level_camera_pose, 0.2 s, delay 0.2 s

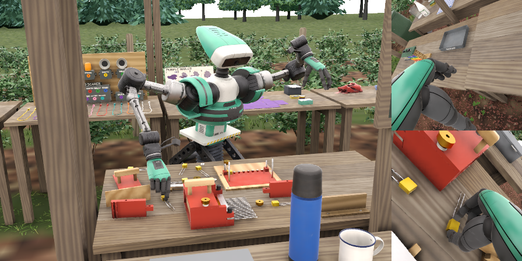R -133 649 1385, 0 100 1, 39 0 -92, 7, tips 15 31 124, 15 62 125, 7 44 65, -10 40 58, -21 40 53. L 552 352 1915, 0 100 0, -71 0 71, 96, tips 15 12 123, 21 -106 124, 4 -106 125, -13 -107 122, -28 -104 102. Base. Camera 1505, -1 28 96, 100 3 0
R467662596500600501539500408007t500500500i500500500m500500500r500500500l500500500 L638588729500600500429500571096t500500500i500500500m500500500r500500500l500500500 B500500500

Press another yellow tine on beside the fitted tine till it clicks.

R467646596500600501539501408000t502518494i503483494m500501497r499501499l500501499
